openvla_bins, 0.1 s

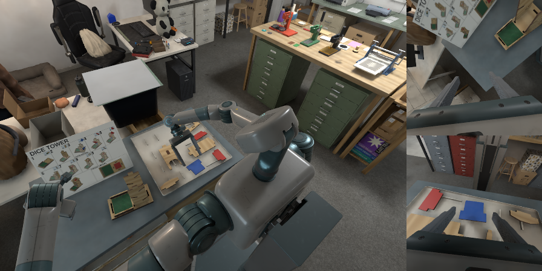R -67 138 1257, 47 87 15, -77 48 -42, 111. L -543 291 781, -42 48 77, 90 31 30, 90. Base. Camera 1087, 2 -66 -75

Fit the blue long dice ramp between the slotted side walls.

128 129 129 128 128 128 221 128 128 128 128 128 128 179 128 128 128
